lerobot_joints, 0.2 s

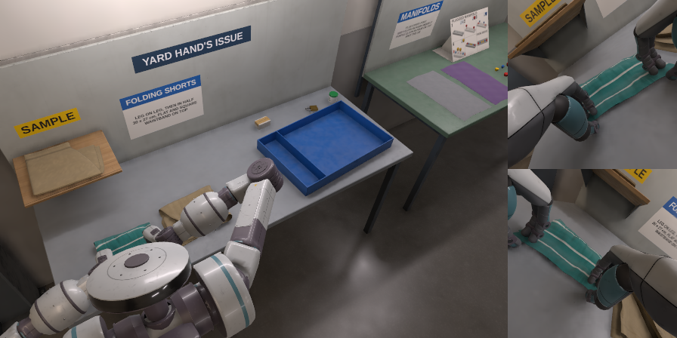R joints 122 50 -121 136 -157 70 -81, 583 -114 841, 12 1 -99, 98 13 12, 15, tips 22 44 152, 30 79 155, 6 80 154. L joints 77 46 -72 136 17 -91 77, 575 81 841, 13 0 -99, -99 2 -13, 15, tips 22 -43 152, 30 -78 154, 6 -79 154. Torso joints 416. Base. Camera -400 28 2328, 57 -38 -73, -53 -85 2
{"right_j1.pos": 121.9, "right_j2.pos": 50.3, "right_j3.pos": -120.8, "right_j4.pos": 136.1, "right_j5.pos": -157.0, "right_j6.pos": 69.8, "right_j7.pos": -81.4, "right_grip.pos": 13, "right_thumb_x.pos": 22.2, "right_thumb_y.pos": 44.0, "right_thumb_z.pos": 151.9, "right_index_x.pos": 29.8, "right_index_y.pos": 78.8, "right_index_z.pos": 154.7, "right_middle_x.pos": 5.7, "right_middle_y.pos": 80.3, "right_middle_z.pos": 154.4, "left_j1.pos": 76.8, "left_j2.pos": 46.5, "left_j3.pos": -71.8, "left_j4.pos": 136.3, "left_j5.pos": 16.9, "left_j6.pos": -91.3, "left_j7.pos": 76.7, "left_grip.pos": 13, "left_thumb_x.pos": 22.0, "left_thumb_y.pos": -43.3, "left_thumb_z.pos": 151.8, "left_index_x.pos": 29.8, "left_index_y.pos": -78.2, "left_index_z.pos": 154.5, "left_middle_x.pos": 5.7, "left_middle_y.pos": -79.5, "left_middle_z.pos": 154.3, "t1.pos": 416.0, "forward.pos": 0.0, "left.pos": 0.0, "turn_left.pos": 0.0}

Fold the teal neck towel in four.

{"right_j1.pos": 121.4, "right_j2.pos": 50.2, "right_j3.pos": -121.0, "right_j4.pos": 135.9, "right_j5.pos": -158.5, "right_j6.pos": 70.1, "right_j7.pos": -81.2, "right_grip.pos": 0, "right_thumb_x.pos": 23.2, "right_thumb_y.pos": 58.0, "right_thumb_z.pos": 147.9, "right_index_x.pos": 29.8, "right_index_y.pos": 65.8, "right_index_z.pos": 150.7, "right_middle_x.pos": 5.7, "right_middle_y.pos": 74.3, "right_middle_z.pos": 152.4, "left_j1.pos": 76.6, "left_j2.pos": 46.4, "left_j3.pos": -72.1, "left_j4.pos": 135.9, "left_j5.pos": 16.2, "left_j6.pos": -91.0, "left_j7.pos": 76.5, "left_grip.pos": 0, "left_thumb_x.pos": 23.0, "left_thumb_y.pos": -57.3, "left_thumb_z.pos": 147.8, "left_index_x.pos": 29.8, "left_index_y.pos": -67.2, "left_index_z.pos": 151.5, "left_middle_x.pos": 5.7, "left_middle_y.pos": -73.5, "left_middle_z.pos": 152.3, "t1.pos": 415.5, "forward.pos": 0.1, "left.pos": 0.1, "turn_left.pos": 0.0}
